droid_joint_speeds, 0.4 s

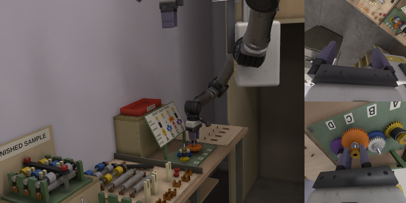R joints 22 39 -68 116 35 -87 -87, 306 -157 95, 0 0 -100, 43 90 0, 25. L joints 12 125 12 104 130 -103 19, 327 461 729, 0 0 -100, 0 -100 0, 94. Torso joints 498. Base. Camera 173 1678 756, 18 -95 -23, -98 -17 -7

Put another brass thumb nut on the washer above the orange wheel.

[-0.02, -0.02, -0.03, -0.10, -0.03, 0.08, -0.04, 1.00, 0.00, 0.00, 0.00, 0.00, 0.00, 0.00, 0.00, 0.00, 0.000, 0.000, 0.000, 0.000]
